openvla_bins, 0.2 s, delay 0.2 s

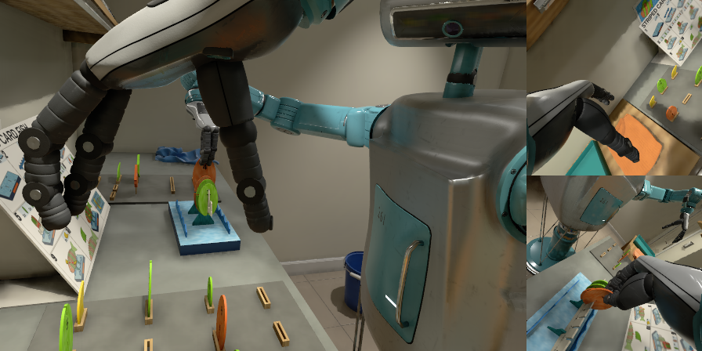R -142 -39 811, -13 96 23, 39 27 -88, 0, tips 15 38 125, 24 53 126, 7 52 126. L -61 20 205, -9 96 28, 99 8 7, 96, tips 15 12 123, 21 -106 124, 4 -106 125. Base. Camera 399, 9 -96 -28

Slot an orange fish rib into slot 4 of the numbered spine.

126 129 127 128 128 128 0 128 128 128 128 128 128 128 128 128 128 128 128 128 128 128 255 128 128 128 128 128 128 128 128 128 128 128 128
